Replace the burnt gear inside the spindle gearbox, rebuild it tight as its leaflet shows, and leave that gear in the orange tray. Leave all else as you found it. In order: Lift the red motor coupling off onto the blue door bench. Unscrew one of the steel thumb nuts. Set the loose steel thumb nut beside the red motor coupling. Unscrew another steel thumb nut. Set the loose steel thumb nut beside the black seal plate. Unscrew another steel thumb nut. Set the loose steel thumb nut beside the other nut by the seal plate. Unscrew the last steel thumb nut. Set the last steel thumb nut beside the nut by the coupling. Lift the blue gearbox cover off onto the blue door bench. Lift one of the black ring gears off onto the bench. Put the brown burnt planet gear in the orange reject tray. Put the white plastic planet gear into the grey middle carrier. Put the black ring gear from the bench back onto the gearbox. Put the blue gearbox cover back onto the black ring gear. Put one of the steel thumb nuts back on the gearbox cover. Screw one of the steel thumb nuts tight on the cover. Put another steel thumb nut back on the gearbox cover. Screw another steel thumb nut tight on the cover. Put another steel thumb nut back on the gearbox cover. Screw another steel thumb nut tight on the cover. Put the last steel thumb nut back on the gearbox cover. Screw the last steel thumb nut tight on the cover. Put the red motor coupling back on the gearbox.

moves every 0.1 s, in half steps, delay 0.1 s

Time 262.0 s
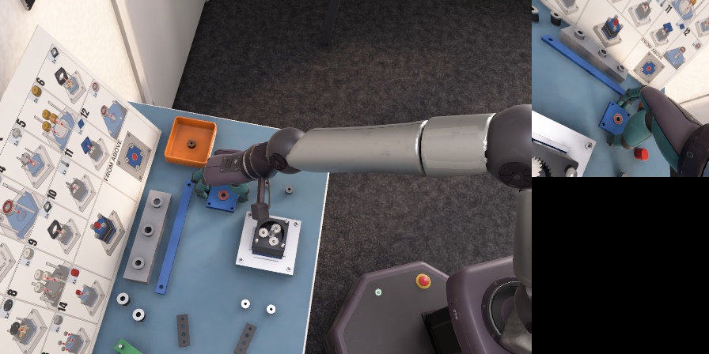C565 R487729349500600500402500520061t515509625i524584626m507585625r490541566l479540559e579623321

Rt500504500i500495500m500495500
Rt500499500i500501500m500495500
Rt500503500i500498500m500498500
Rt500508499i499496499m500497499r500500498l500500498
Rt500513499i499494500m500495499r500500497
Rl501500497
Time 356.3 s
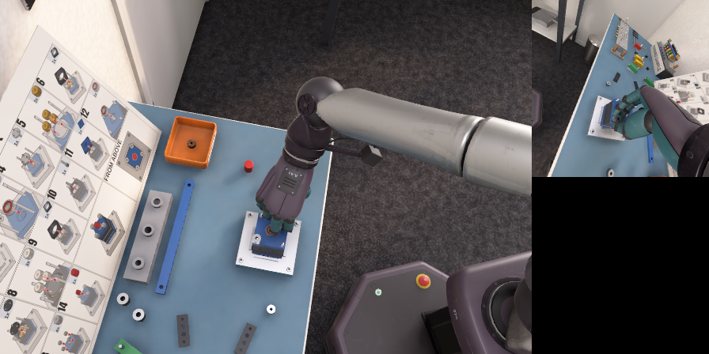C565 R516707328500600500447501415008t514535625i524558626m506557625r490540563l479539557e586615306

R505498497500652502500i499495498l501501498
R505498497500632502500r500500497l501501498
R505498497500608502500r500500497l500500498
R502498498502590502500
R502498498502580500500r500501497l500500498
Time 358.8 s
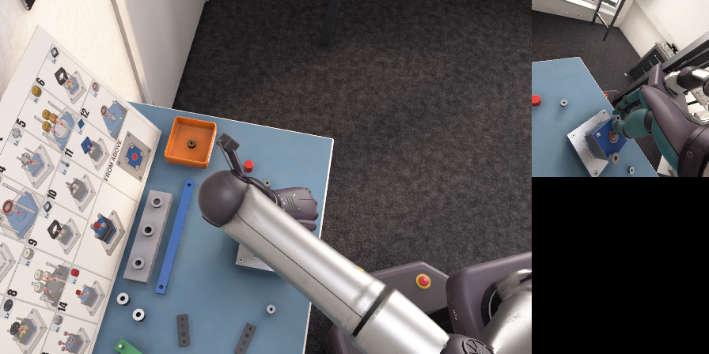C565 R516707328499600501597500526007t515535625i524558626m506557625r490543556l478542551e556643258

R502486500t500497500i500503500m500502500r500499500
R502474500498502500500t501495500i500504500m500504500
R502474500500466500500t501495499i500505499m500506500r500499502l500499501
R502482500500416500500t500497499i500503499m500504500r500499506l501498505
R502492498500374500500t500500499i500501499m500501500r500499505l500498504
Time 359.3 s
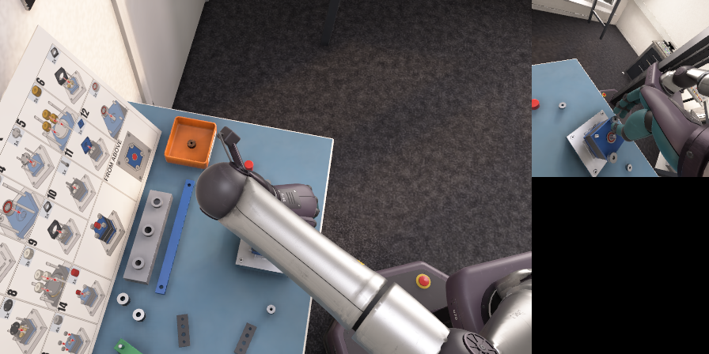C565 R516703328499600500595501530018t515530625i524563626m506563625r490541557l478541551e555642259

R502496498500352500500l501498504
R502498500502344498500i499499500r500500502l501498503
R502498500502342498500r500500502
R502500500502342500500l500500502
R502502498502342500500r500500502
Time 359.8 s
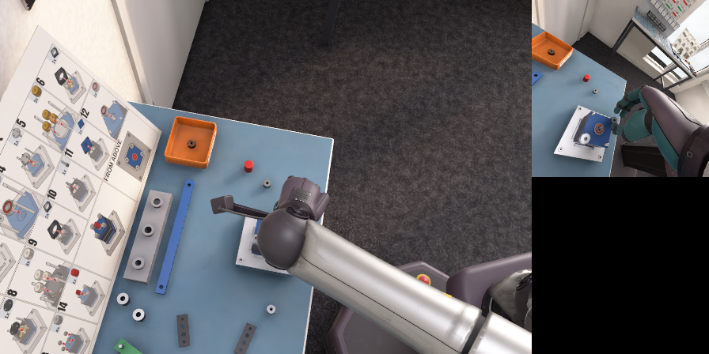C565 R516702328500600499524501597017t515531624i523563625m506563625r490540563l479538557e578625251

R502502498502352500500r500500502l500500501
R500502498502366502500l500500501
R500502498502380502500r500500502l500500501
R502500500502398502500l500501501
R502496500502414502500
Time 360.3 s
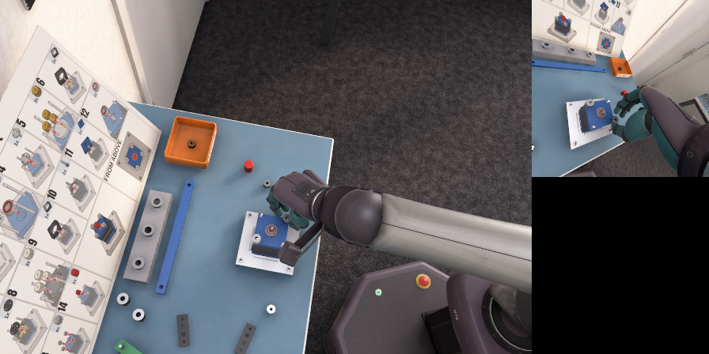C565 R516703328501600499433502574017t515531624i523563625m506563625r490540565l479538559e603608272

R502496500502426502500
R502496502502432502500
R502496502500434502500
R502496502500432502500
R500496502500426502500
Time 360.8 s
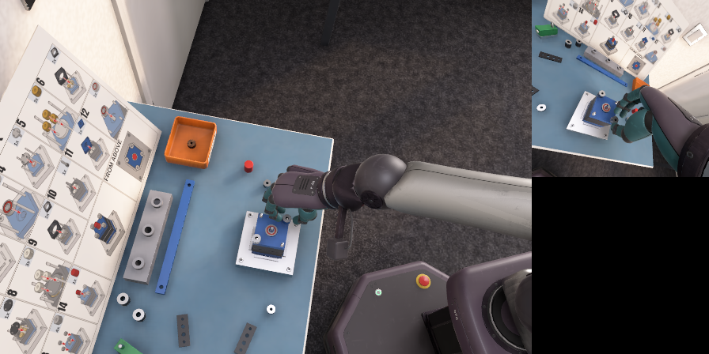C565 R517703328501600500405501531017t515531624i523563625m506563625r490540566l479539559e610606286

R500498500499422504500
R498498500499416504500
R500498500500396502500
R500498500500372502500
R500498502500354502500
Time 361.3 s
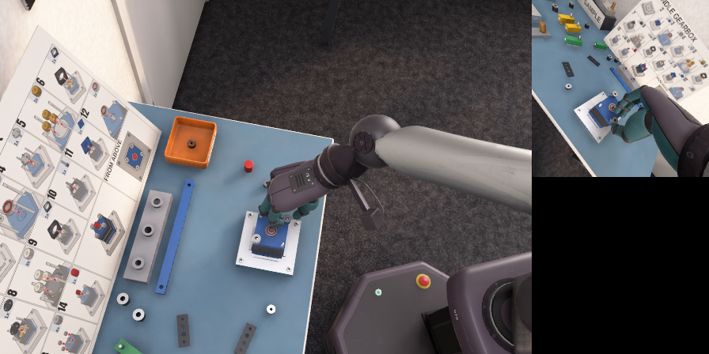C565 R516703328501600501404501471017t515531624i523563625m506563625r490540566l479539559e603607291

R502500502498346502500
R504500503498344500500
R504502503498342498500e395560559
R504500503498342498500
R504502503498342498500
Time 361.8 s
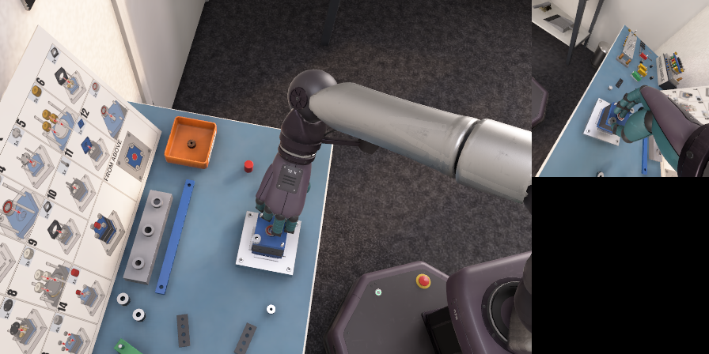C565 R516703328499600501481501402017t515531624i523563625m506563625r490540566l479539559e583615304

R504500501500342498500
R504502501501352496500
R504512501503392496500e464530507
R502522500
R502522500502476498500
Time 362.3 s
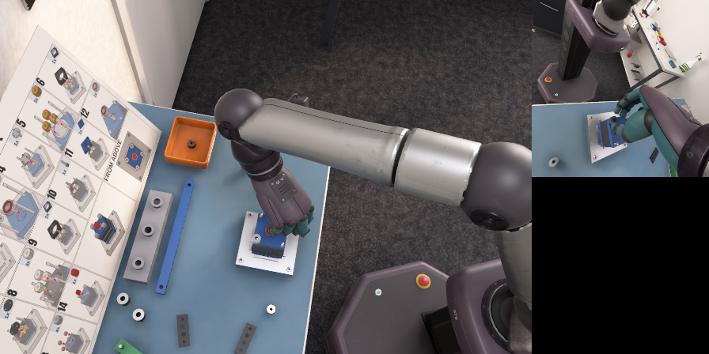C565 R516704328499600499571500429017t515531624i523563625m506563625r490540566l479539559e570625309

hold
hold
hold
hold
Rt500504500i500496500m500495500
R502498500500508500500
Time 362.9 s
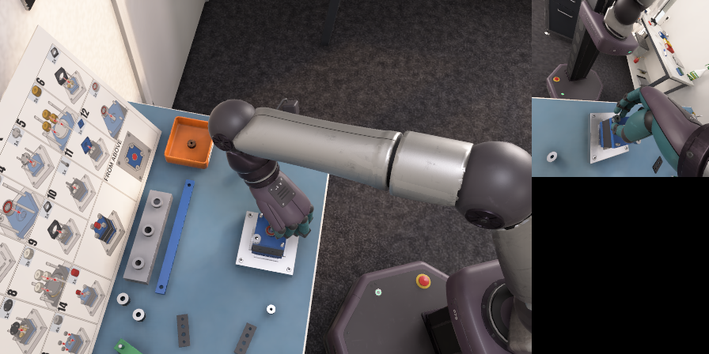C565 R516706328500600500575500434017t515531624i523563625m506563625r490540566l479539559e569626310

R504500501500550500500i500496500m500495500
R504500501500596500500t500499500i500496500m500495500
R506500501500632500500i500501500m500495500
R504500501500650500500t500504499i500499499m500499499
R504498501498656500500t501509498i500498499m500498498r500500497l500500498e574446474
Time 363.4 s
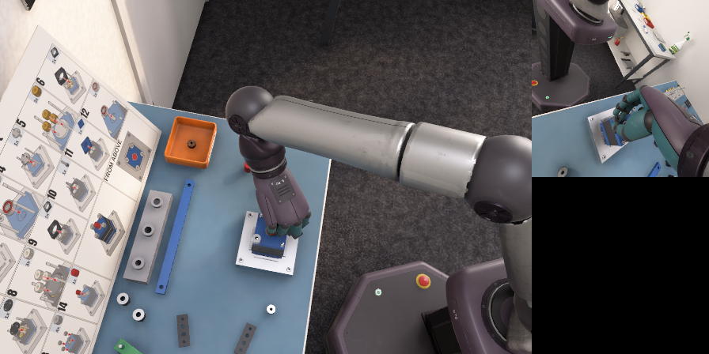C565 R516707328500600501542501409010t515532624i523558625m507556626r490540566l479539559e573624311

R504498501498658502500t501510498i500496499l501500497
R504498501500658502500m499496498
R504496499500658502500m499495498r500500497l501501497
R504498499500658502500i499497499
R504498499500654502500m500496498r500500497l500500498
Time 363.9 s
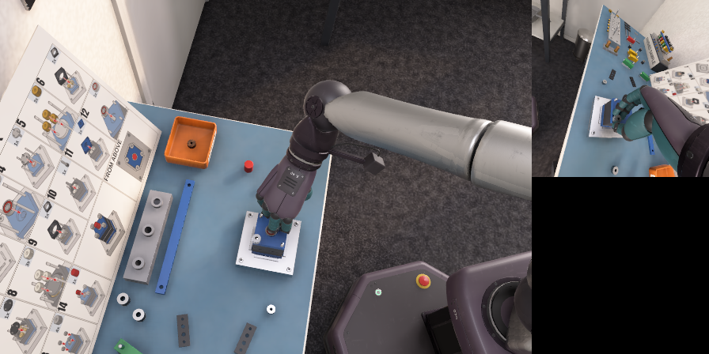C565 R516707328501600501438501422009t514534624i524558625m506557625r491540563l479539556e589612303

R505498497500632502500r499500497l500500498
R505498497500610502500
R504498499502592502500t502508498i499496499r500501497l500501498
R502498498502582500500
R502498498502574500500
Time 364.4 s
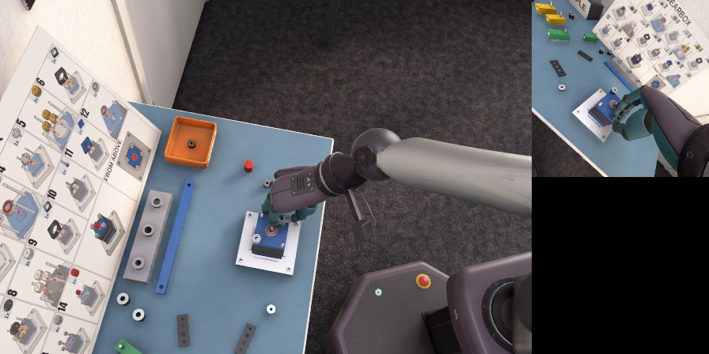C565 R517707328501600499400501501008t514535624i524558625m506557625r490540559l479540553e605606291

R500498498502570502500t502506498r499501498l500501498
R501498496502566502500
R501498496502564502500
R500500498502566500500e476508434
R500500498502574500500
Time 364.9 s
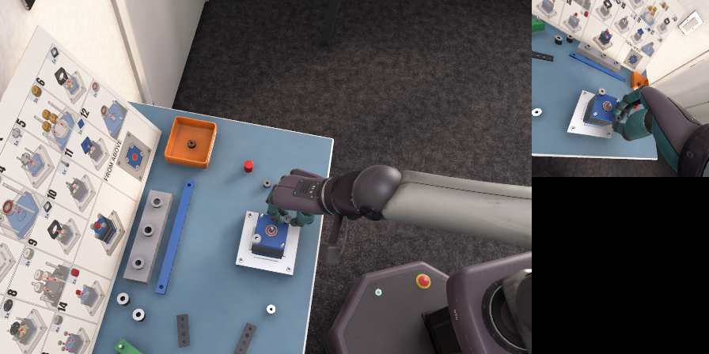C565 R517707328500600499413501549008t515535624i524559625m506557625r490542556l478542551e608606284

R500498498502584498500
R500496498502594500500
R500496500502612500500
R498496500502632500500
R498496500502646498500
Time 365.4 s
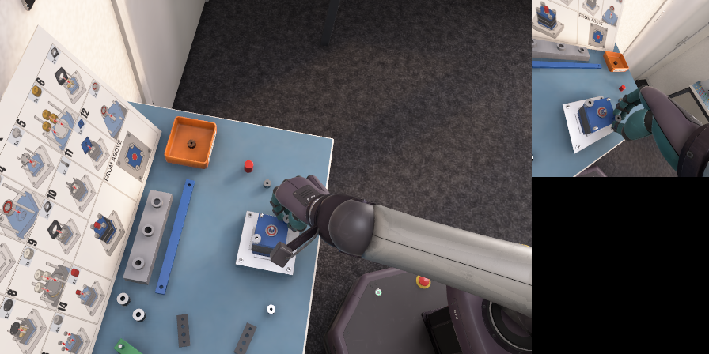C565 R517707328500600499456501590008t515534624i524559625m506557625r490542556l478542551e597611264

R498496498502652498500i499495498m500497499r500501500
R498498500502656498500
R498498500500656498500
R500500500500656498500
R500500500498650498500
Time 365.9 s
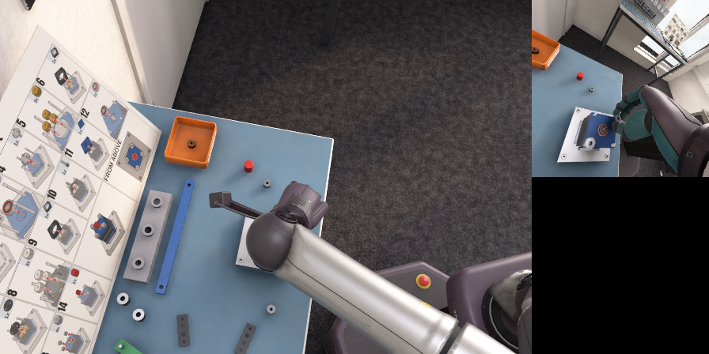C565 R516707328499600500557500582009t515534624i523558625m506557625r490542556l478542551e570633249

R500498500498614498500
R500498500498568500500t502506498m500498499
R500496500498532500500t501502500i500498500m500499500
R502494500t500499500i500501500m500501500
R502484500498506500500t500497500i500503500m500503500
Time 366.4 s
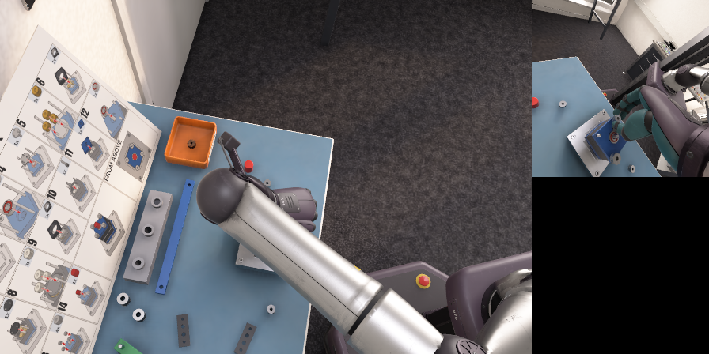C565 R516707328500600500597500524009t515534624i524559625m507558625r490543556l478542551e554644258

R502474500500498500500t500497500
R502474500500456500500
R502484500500408500500t500499500m500503500r500498502l500499501
R502492500500368500500i500501500r500498506l501498505
R502496500500350500500r500500505l500499504
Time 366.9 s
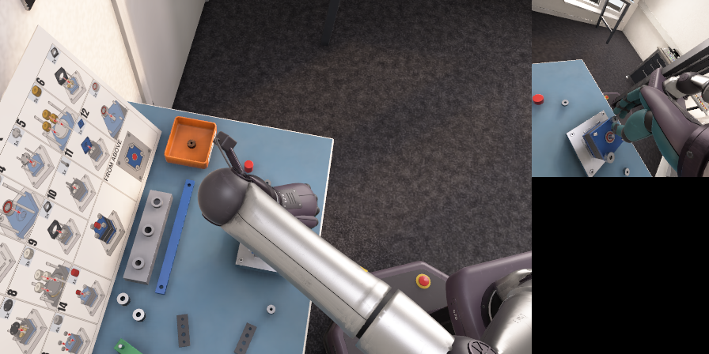C565 R516703328500600500592500540015t515531624i524562625m507561625r490542556l478541551e558641256

R502498500502344500500r500500504l501498504
R502500500502342498500r500500502l500499504
R502500498502342498500r500500502l501499504
R502502498502344500500r500500502
R502502498502356500500r500500502
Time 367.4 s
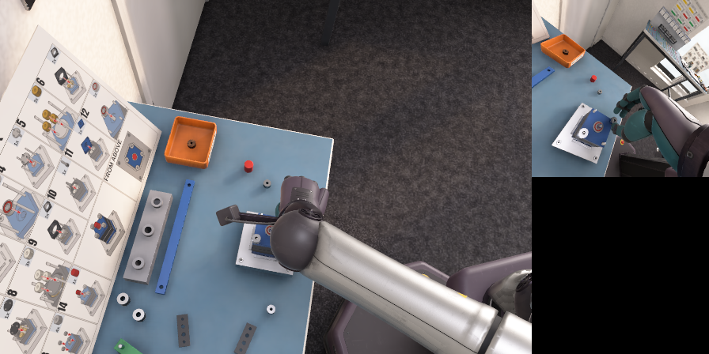C565 R516703328500600499508501600017t515531624i524562625m507563625r490541563l478539558e585621252

R502504498500370502500r500500502l500500501
R500502498500384502500
R500498498502400502500r500500501
R502494500501416504500r500499501
R502494500501426504500
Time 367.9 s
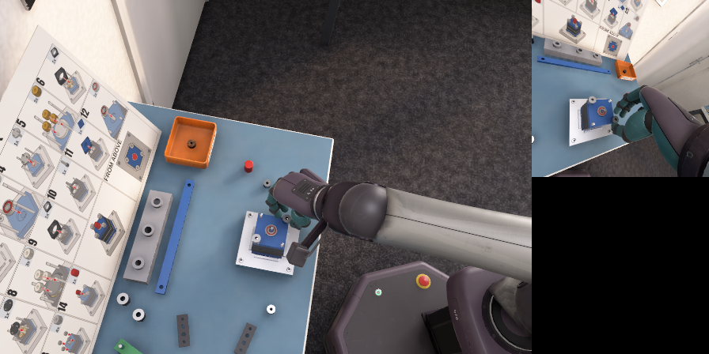C565 R516704328502600499427502568017t515531624i524562625m507563625r490541565l478539560e606607277

R502496502502432502500
R502498502500432502500
R502498502500428502500
R500498502500424502500
R498496500499422504500
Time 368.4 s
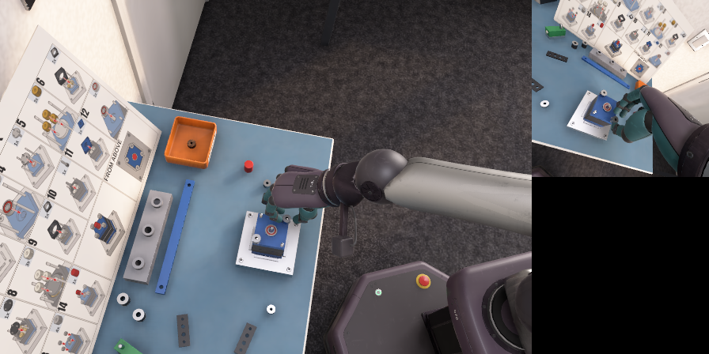C565 R517703328501600500403501524017t515531624i524562625m507563625r490540566l478539560e609606287

R498496500500412502500
R500496500500388502500
R500498502500366502500
R502500502498350502500
R502500502498344502500
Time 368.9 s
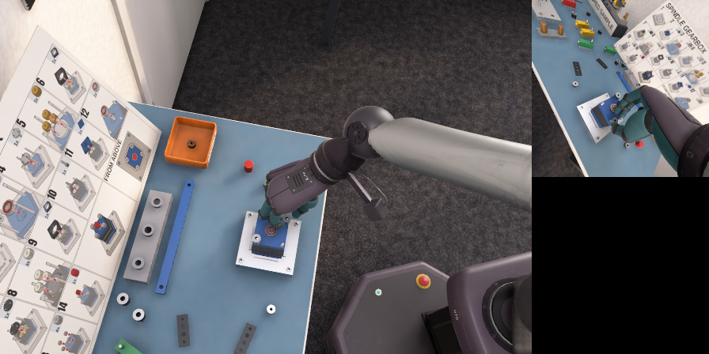C565 R516703328501600501410501457017t515531624i524562625m507563625r490540566l478539560e599608294

R504500503498342500500e391558564
R504500501498342498500
R504502501498342498500
R506502501498342498500
R505500503500344498500
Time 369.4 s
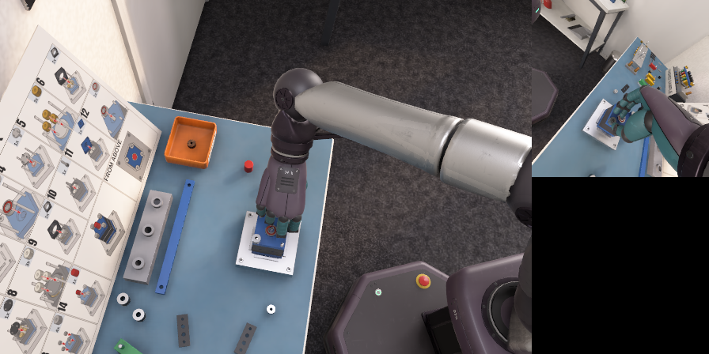C565 R516703328499600501499501400017t515531624i524562625m507563625r490540566l478539560e578619306

R504504503501362496500e449538510
R502516500501408496500
R502524500503452496500
R502520500
hold
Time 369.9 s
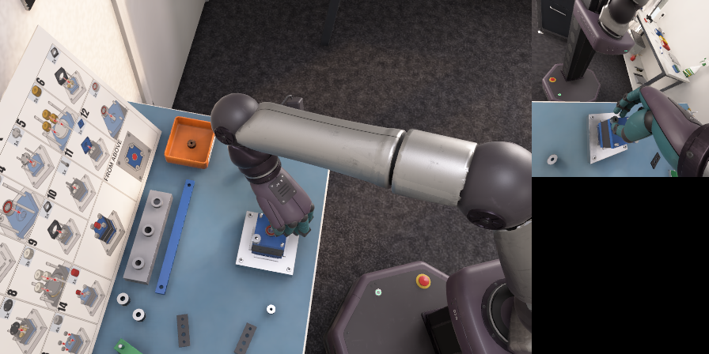C565 R516705328500600499573500432017t515531624i524562625m507563625r490540566l478539560e569626309

hold
R502500500500500500500
hold
Rt500503500i500497500m500496500
Rt500504500i500495500m500495500
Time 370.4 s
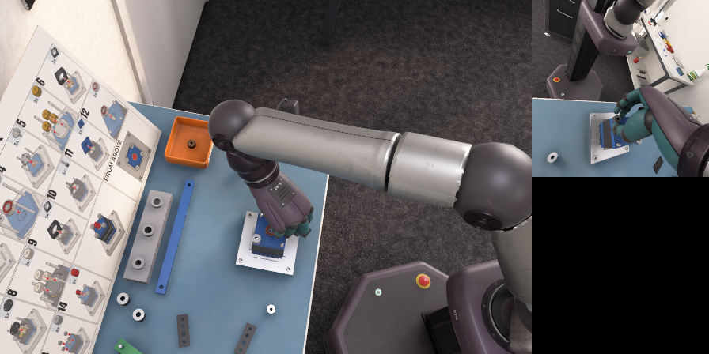C565 R516707328500600500575500433017t515531624i524562625m507563625r490540566l478539560e568626309

R502498498500504500500t500504500m500495500
R502500498500538500500t500499500i500495500m500494500
R502500500500584500500m500499500
R504500501500622500500t500505499i499498499m500498499
R504500503500640500500t501510497i499497498m499497497r500500497l501501498
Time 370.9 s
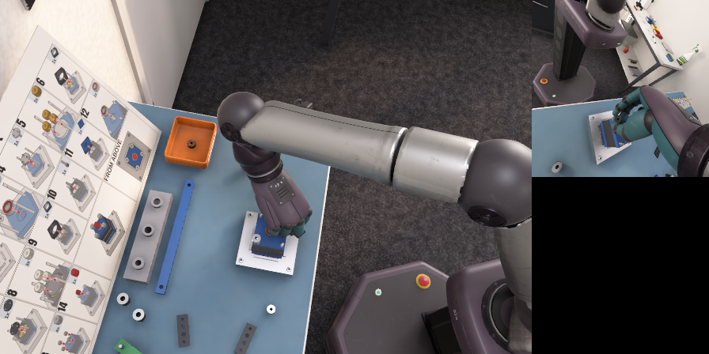C565 R516707328500600500555500416010t515532624i524557626m507557626r490540566l478539560e569625310

R502498500500646502500t501511497i499497498m499496497
R502498500500648502500i499496499m499495498r500500497l501501497
R502496498500650502500i499495499r500500497l501500497
R502496498500650502500m500496499
R504498499500650502500r500500497l500500498
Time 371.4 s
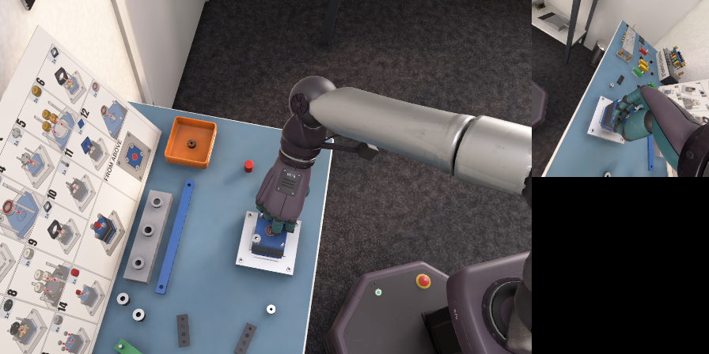C565 R516707328501600501456501410007t515534624i524557625m506556625r490540562l479540556e584616307

R504498499500648502500r500500497l500500498
R504498499500634502500
R504498499500616502500r500501497l500501498
R504498499500602500500
R504498499502590500500
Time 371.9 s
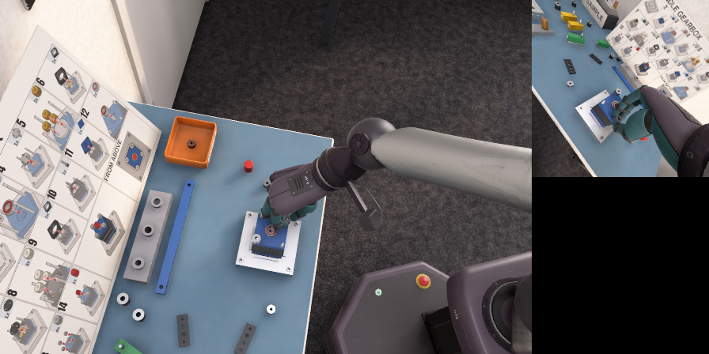C565 R517707328500600499401500485007t513535624i524556625m506557625r490540558l479540553e602607294

R502498498502578500500m500494497r500501499l500501498
R502498498502570500500
R500498498502564500500
R500498498502562500500i499495498r499501499e495502452
R500498500502564500500
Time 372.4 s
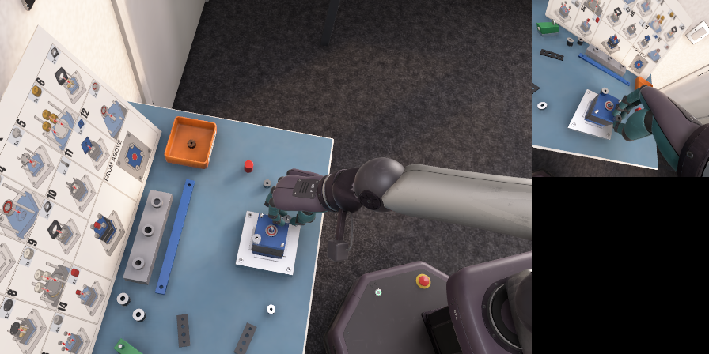C565 R517707328500600499408501539007t513535624i524557625m506558625r490542557l478541551e608606287

R500498500502568498500
R500498500502570498500t504508498r500501500
R500498500502574498500
R502498500502592498500
R502496500503612496500
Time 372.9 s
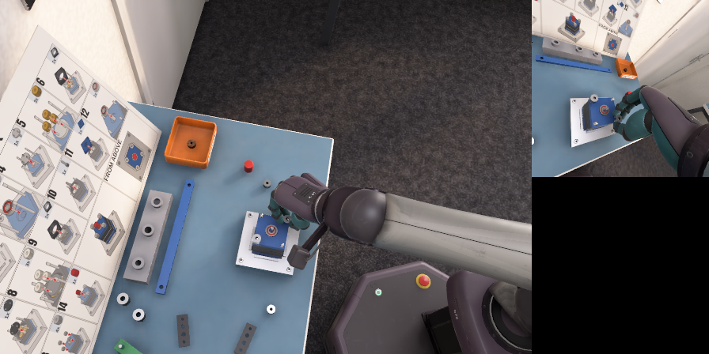C565 R517707328499600498437501578007t513535624i524556625m506558625r490543556l478541551e603608273

R500496500505598497500
Rt506509498
R502498500502526498500
R502498500
R502498500500502500500
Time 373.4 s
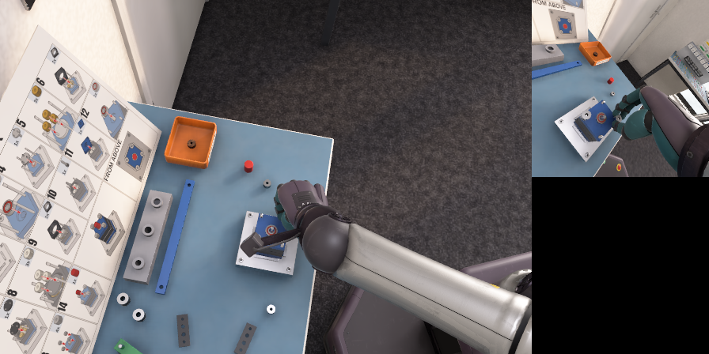C565 R516707328500600500482500598007t515535624i524556625m506558625r490543556l478541551e590618254

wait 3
Rt502508497
R502498500500502500500
R502498500500504500500t502506498i499497499m500495498
R502496500500506500500t501502500i500499500m500498500
R502494500500506500500t500499500i500501500m500501500
R502482500t500497500i500503500m500503500
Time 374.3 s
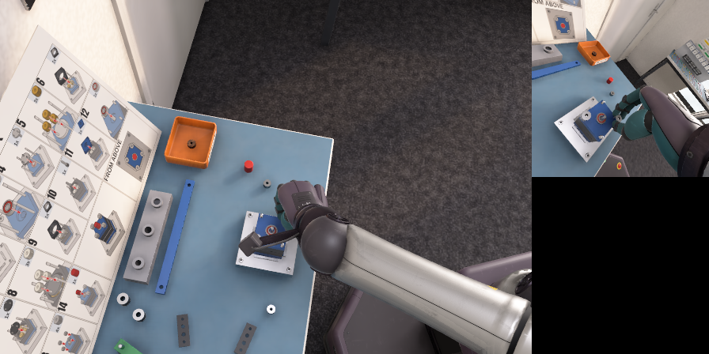C565 R516707327500600500484500599007t515535624i524557625m506559626r490543556l478541551e589618253

R502472500500494500500t500497500i500503500m500503499
R502474502500454500500
R502486502500412500500i500503500r500499502l500499501
R504496503500394500500l500499503
R504498503500398502500t500499500r500498506l501498506
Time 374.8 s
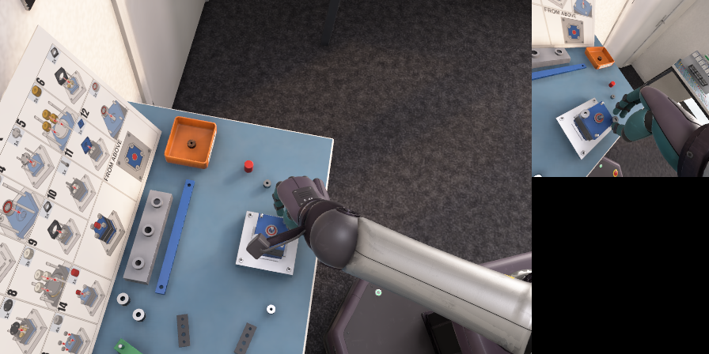C565 R516703327500600500466500594014t515532624i524560625m506562625r490543556l478541551e596613259

R502498500500408502500r500499504
R500498500500416502500l500499503
R502496502500424502500r500500502l500500502
R502496502500428502500r500500502
R502496502500432502500l501500502
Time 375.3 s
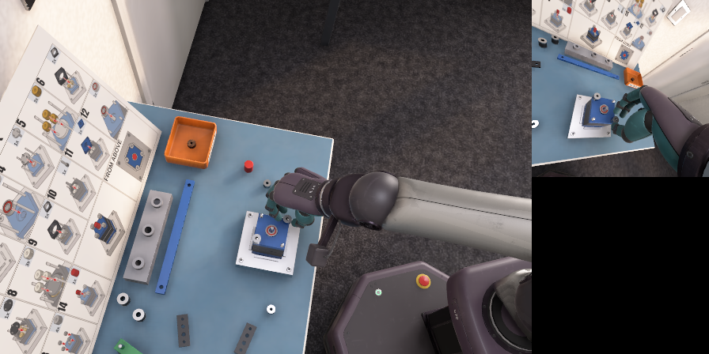C565 R517703327501600499415501553016t515531624i524562625m506562625r490541562l478539557e609606282

R500496502500432502500r500500502
R500498500500424502500r500500502l500500502
R500498500500416502500l500500501
R498498502499408504500
R498496502499394504500r500499501
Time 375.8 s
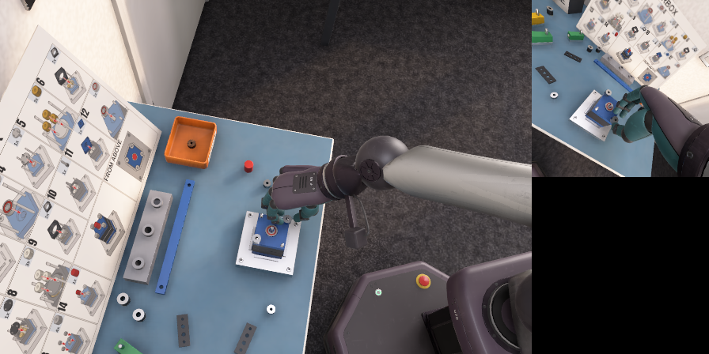C565 R517703328502600500400502505016t515531624i524562625m506562625r490541565l478539559e607606289

R500498502500376502500
R500498502500360502500
R502500502498352502500e392546562
R504500503498350500500
R504502501498348498500
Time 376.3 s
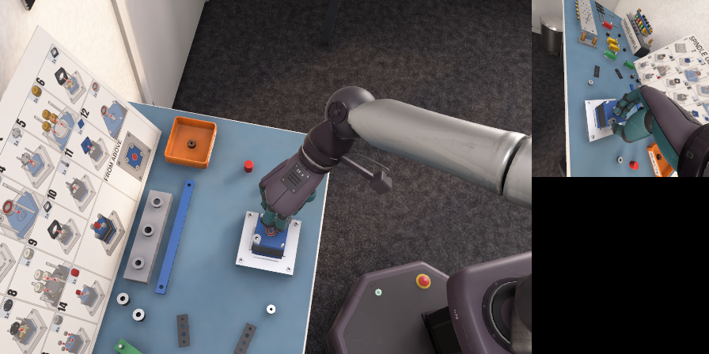C565 R516703328500600501432500427016t515531624i524562625m506562625r490540566l478539559e591611299

R504502501498348498500
R504502503498348498500
R504500503500350498500
R504500503500352498500e444544515
R504508501501384496500e467532520
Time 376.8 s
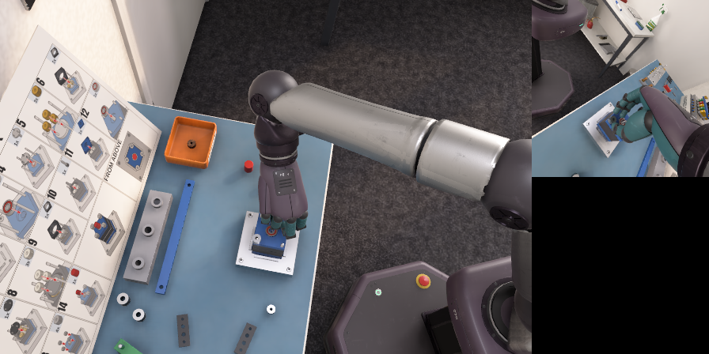C565 R516703328498600500531500405016t515531624i524562625m506562625r490540566l478539559e573622308

R502522500503430496500e482522521
R504524501
R502516500502490498500
hold
hold
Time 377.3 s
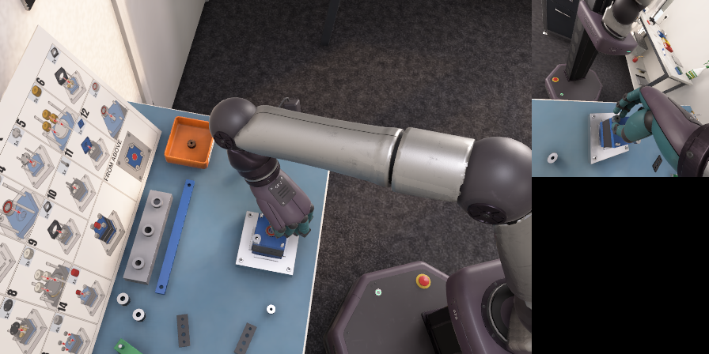C565 R516706328500600500574500433016t515531624i524562625m506562625r490540566l478539559e569626311

hold
Rt500501500i500498500m500498500
Rt500504500i500495500m500495500
hold
Rt500504500i499495500m500495500
Rt500499500i499500500m500497500
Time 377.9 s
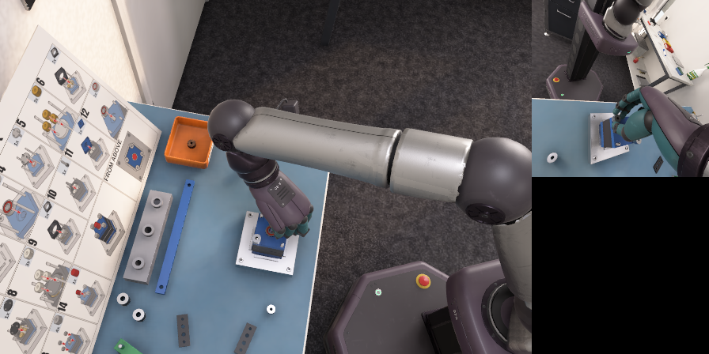C565 R516706328500600500574500433010t515534624i524559626m506559625r490540566l478539559e569626311

Rt501503499i499497499m500498499
Rt501508498i499495498m500497498r500500497l501500498
Rt501509497
Rt501508498i499494498m500496498r500500497l501501497
R502500500500534502500r500500497l501500497
R504500501500580502500r500500497
R504500501500620500500r500500497l500500498
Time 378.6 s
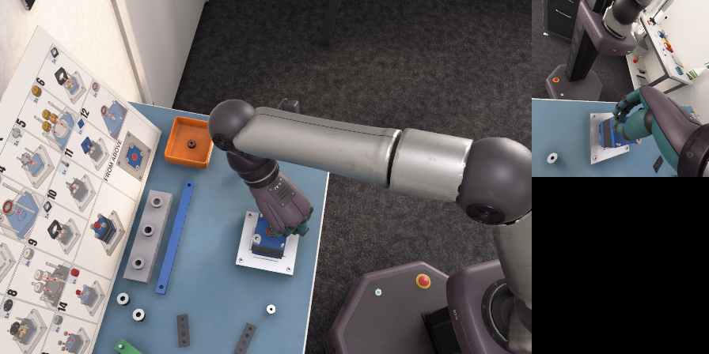C565 R516707328500600500572500431008t515535624i524558626m507558625r490540563l479540556e569626311

R504500501500640500500t502506498i499495498r500500497l500500498
R502500500498646500500t503507498i499496499l500500498
R504498501498648500500t504508498i499496499r500501498l500501498
R504498501500650502500r500501498
R502498500500650502500t505508498l500501499
